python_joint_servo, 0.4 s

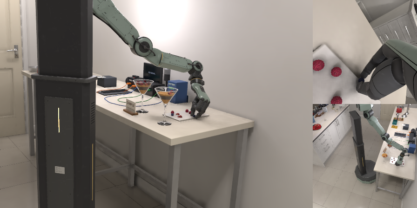R joints 58 41 36 -33 -86 70, 307 -548 26, -17 33 -93, -65 -75 -15, 3, tips 20 39 149, 21 70 151, 8 53 88, -13 48 79. Torso joints 825. Base. Camera -1435 -651 478, 96 18 -23, 19 -98 5
arm.servo_j([1.005, 0.709, 0.635, -0.574, -1.507, 1.226])
arm.gripper.move(0.003)
arm.move_thumb(0.020, 0.039, 0.149)
arm.move_index(0.021, 0.070, 0.151)
arm.move_middle(0.008, 0.053, 0.088)
arm.move_ring(-0.013, 0.048, 0.079)
torso.move(0.825)
base.move(0.000, 0.000, 0.000)

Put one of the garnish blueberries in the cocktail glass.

arm.servo_j([1.005, 0.682, 0.736, -0.572, -1.569, 1.186])
arm.gripper.move(0.000)
arm.move_thumb(0.020, 0.042, 0.148)
arm.move_index(0.022, 0.068, 0.149)
arm.move_middle(0.008, 0.053, 0.087)
arm.move_ring(-0.013, 0.048, 0.078)
